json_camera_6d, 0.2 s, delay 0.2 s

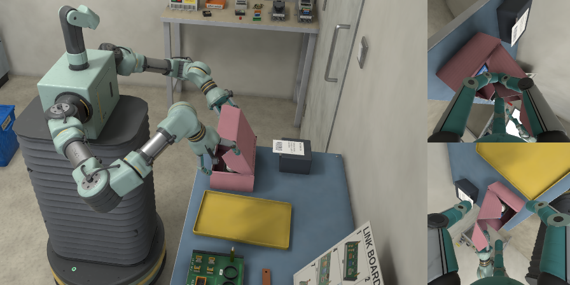R 15 38 1317, 42 43 80, -91 15 39, 106, tips 0 -61 147, 53 30 147, -53 31 147. L 76 -76 1592, 56 81 -18, 78 -59 -20, 3, tips 0 5 146, 6 -4 146, -14 -6 148. Base. Camera 1055, 3 -78 -62
{"right": {"position": [0.015, 0.038, 1.317], "rotation": [-0.047, 0.892, -0.449, -0.908, 0.149, 0.391], "gripper": 0.106, "thumb": [0.000, -0.061, 0.147], "index": [0.053, 0.030, 0.147], "middle": [-0.053, 0.031, 0.147]}, "left": {"position": [0.076, -0.076, 1.592], "rotation": [0.266, 0.026, 0.964, 0.782, -0.591, -0.200], "gripper": 0.003, "thumb": [0.000, 0.005, 0.146], "index": [0.006, -0.004, 0.146], "middle": [-0.014, -0.006, 0.148]}, "base": [0.000, 0.000, 0.000]}

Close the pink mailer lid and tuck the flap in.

{"right": {"position": [0.035, -0.016, 1.319], "rotation": [-0.107, 0.777, -0.620, -0.984, 0.007, 0.178], "gripper": 0.106, "thumb": [0.000, -0.061, 0.147], "index": [0.053, 0.030, 0.147], "middle": [-0.053, 0.031, 0.147]}, "left": {"position": [0.077, -0.073, 1.593], "rotation": [0.270, 0.022, 0.963, 0.785, -0.584, -0.207], "gripper": 0.000, "thumb": [0.000, -0.005, 0.142], "index": [-0.003, 0.003, 0.139], "middle": [0.002, 0.001, 0.140]}, "base": [0.000, 0.000, 0.000]}
